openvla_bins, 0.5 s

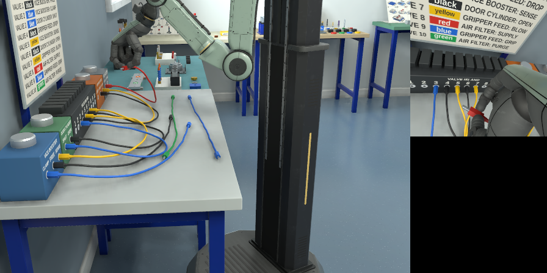R -262 -224 1466, 4 100 8, -88 0 48, 1, tips 23 41 129, 25 67 131, 8 55 75, -14 52 67. Base. Camera 1357, -1 -94 -35

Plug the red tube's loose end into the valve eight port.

128 128 128 128 128 128 0 128 128 128 128 128 128 128 128 128 128 128 128 167 128 128
